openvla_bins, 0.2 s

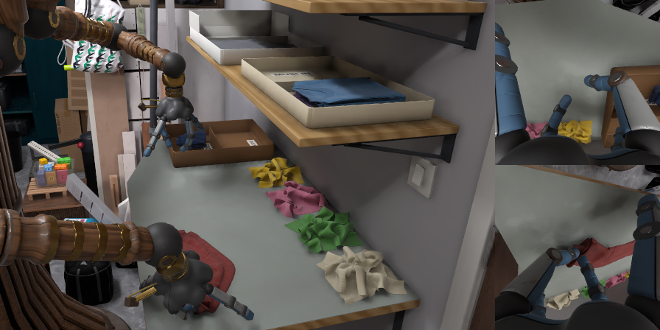R -121 317 1071, 14 60 78, 30 -78 55, 1, tips 0 -8 179, 133 0 168, 0 12 183, -132 0 168. L -252 -71 1633, -3 91 40, -84 -24 48, 44, tips 0 31 179, 145 0 159, 0 -32 179, -146 0 157. Camera 1552, 3 -91 -41

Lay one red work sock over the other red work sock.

129 124 127 112 125 134 0 128 128 128 126 128 129 128 128 128 132 128 131 128 128 128 128 128 128 57 128 128 128 128 128 128 128 128 128 128 128 128
